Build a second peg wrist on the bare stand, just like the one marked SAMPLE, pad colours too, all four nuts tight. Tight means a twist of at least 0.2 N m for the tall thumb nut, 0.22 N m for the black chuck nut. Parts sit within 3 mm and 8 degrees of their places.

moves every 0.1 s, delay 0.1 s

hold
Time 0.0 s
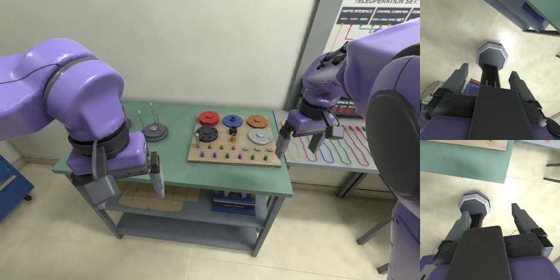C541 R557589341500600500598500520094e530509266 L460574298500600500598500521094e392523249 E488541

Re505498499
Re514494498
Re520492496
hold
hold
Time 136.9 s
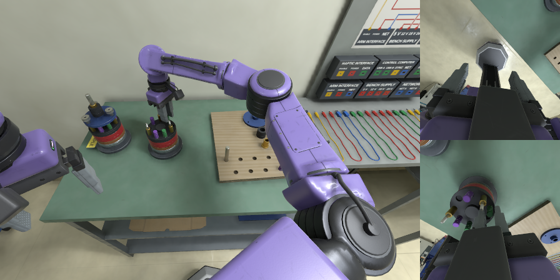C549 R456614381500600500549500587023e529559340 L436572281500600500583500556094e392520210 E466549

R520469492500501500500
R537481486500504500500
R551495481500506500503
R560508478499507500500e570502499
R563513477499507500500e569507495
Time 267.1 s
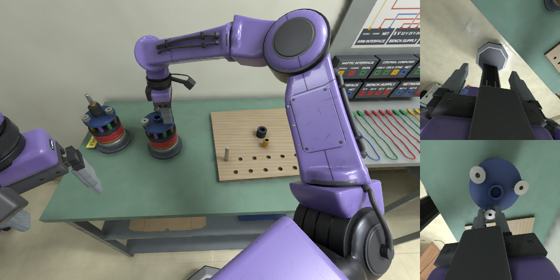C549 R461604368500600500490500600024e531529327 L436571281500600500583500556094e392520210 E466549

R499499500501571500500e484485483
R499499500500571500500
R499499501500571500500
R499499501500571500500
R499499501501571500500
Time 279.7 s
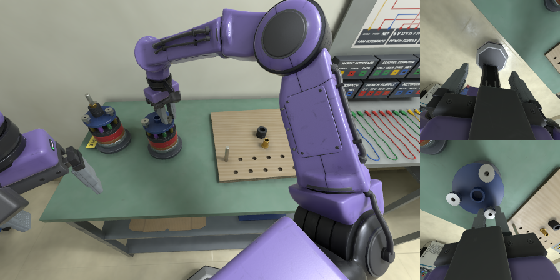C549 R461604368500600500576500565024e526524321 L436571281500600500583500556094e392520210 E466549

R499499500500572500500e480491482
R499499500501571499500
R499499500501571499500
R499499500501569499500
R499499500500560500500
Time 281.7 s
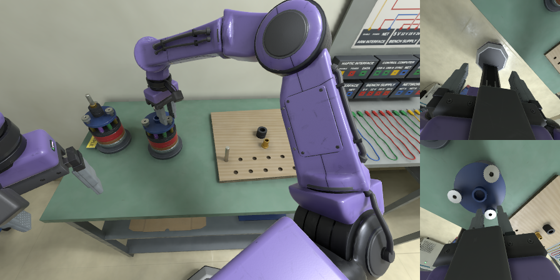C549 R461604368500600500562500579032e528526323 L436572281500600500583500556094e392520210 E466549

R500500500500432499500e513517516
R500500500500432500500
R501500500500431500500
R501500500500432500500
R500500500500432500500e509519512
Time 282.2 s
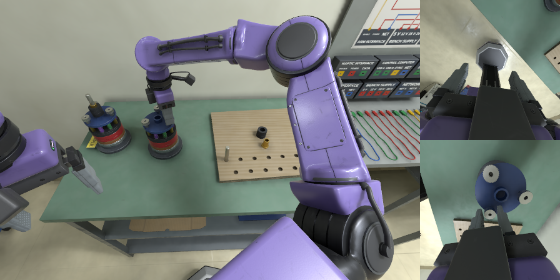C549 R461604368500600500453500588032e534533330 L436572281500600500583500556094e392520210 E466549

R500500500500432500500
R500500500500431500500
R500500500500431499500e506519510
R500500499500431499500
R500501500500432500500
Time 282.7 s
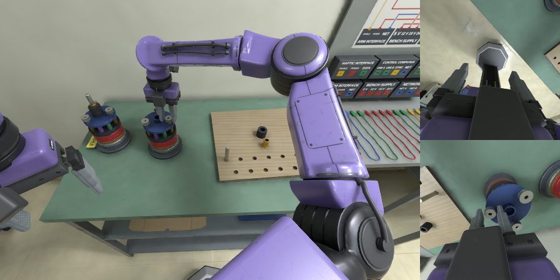C549 R461604368500600500400500503032e538541335 L436571281500600500583500556094e392520209 E466549

R500501500500432500500
R500501500500433500500e504518507
R500500500500442500500
R500500500500455500500
R500500500499474500500
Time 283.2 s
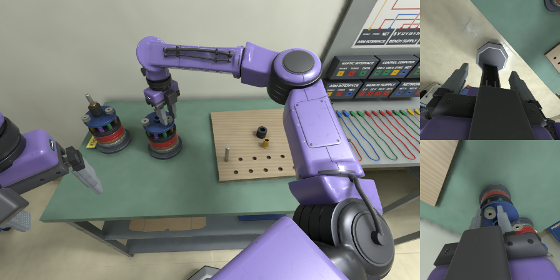C549 R461604368500600501438501422032e539549338 L436572281500600500583500556094e392520210 E466549

R500500499500488500500
R500499500500497500500
hold
hold
R500500500500513500481
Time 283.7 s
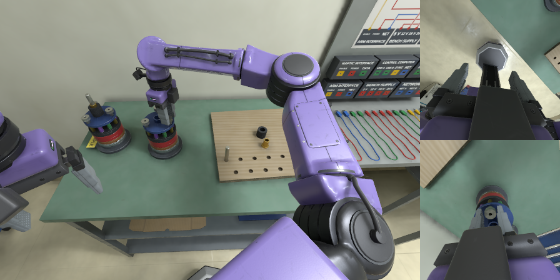C549 R461604368500600500466500406032e539550339 L436571281500600500583500556094e392520210 E466549

R500500500500526500500e500497499
R500500499500545500500
R500500500500557500500
R500500500500565500500
R500500500500567500500e496483493
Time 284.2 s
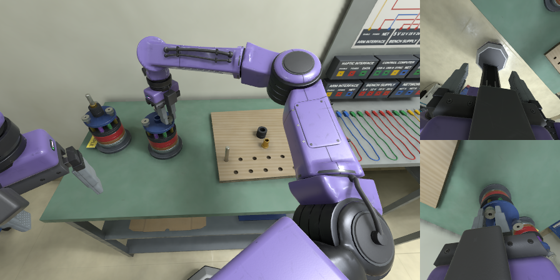C549 R461604368500600500428500431024e539547338 L436572281500600500583500556094e392520210 E466549

R500500500500568500500
R500500500500568500500
R500500500500568500500e494482490
R500500500500568500500
R500500500500568500500
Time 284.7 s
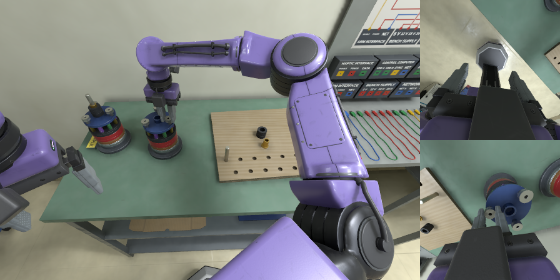C549 R461605368500600500403500526024e537539334 L436572281500600500583500556094e392520210 E466549

R499499500500568500500e491482489
R499499500500567499500
R499499500500567499500
R499499500500568500500e487484486
R499499500501568500500
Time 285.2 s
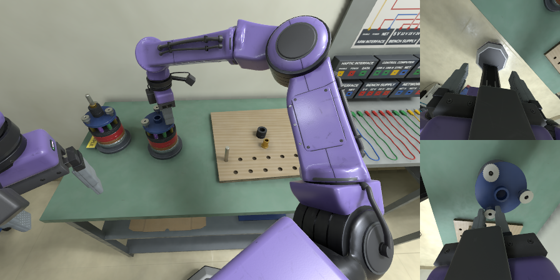C549 R461605368500600500463500593024e533532329 L436572281500600500583500556094e392520210 E466549

R499499500501568500500
R499499500501568500500
R499499500500568500500e484487484
R499499500500568500500
R499499501500568500500
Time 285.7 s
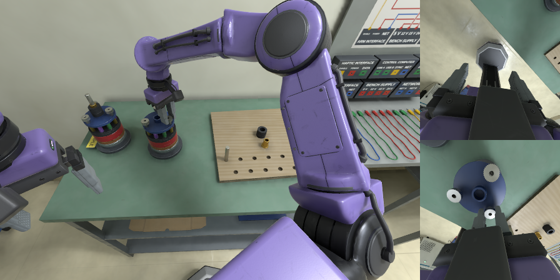C549 R461604368500600500561500579024e526524322 L436571281500600500583500556094e392520210 E466549

R500500500500498500500
hold
hold
hold
hold
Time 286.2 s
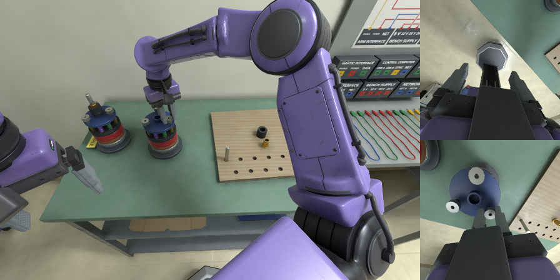C549 R461604368500600500582500557024e525523320 L436571281500600500583500556094e392520209 E466549

R500500499500514500500
R500500499500529500500
R500500499500542500500e490495491
R500500499500545500500
R500500499500546500500
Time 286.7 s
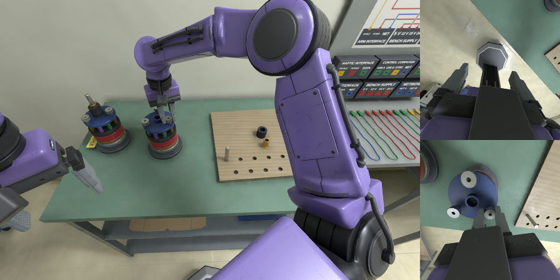C549 R461604368500600500592500540024e523522318 L436571281500600500583500556094e392520209 E466549

R500500500500545500500
R500500500500546500500
R500500501500545500500
R500500500500545500500
R500500500500545499500
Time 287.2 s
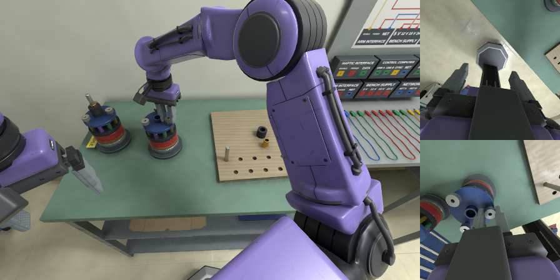C549 R461604368500600500594500466025e517520313 L436571281500600500583500556094e392520210 E466549

R500500500500546499500
R500500500500545499500
R500500500500545500500e490499491
R500500500500543500500
R500500500500534500500
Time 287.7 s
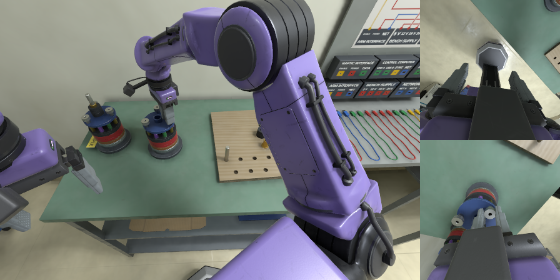C549 R461605368500600500552499414025e511520308 L436571281500600500583500556094e392520210 E466549

R500500500500523500500
hold
hold
R501500500500501500500
hold
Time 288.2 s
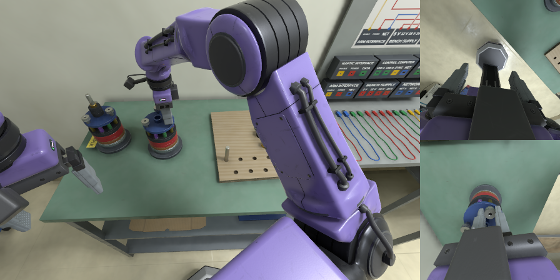C549 R461605368500600499521499402024e509520306 L436572281500600500583500556094e392520210 E466549

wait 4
R502500500
hold
hold
hold
R502500500500498499510
R502500500500493499508
R502500500500480500500
R501500500500468500500
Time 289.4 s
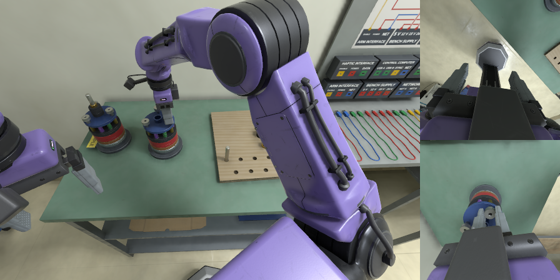C549 R461605368500600500525499403024e509520306 L436572281500600500583500556094e392520210 E466549

R501500499500459500500
R500500499500457500500
R500500499500459500500
R499499500500464500500
R500500500500476500500
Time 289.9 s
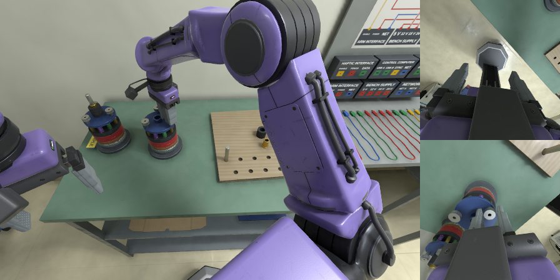C549 R461605368500600500575500434032e514519310 L436572281500600500583500556094e392520210 E466549

R500500500500488500500
R500500500
R500499500500500500481
hold
hold
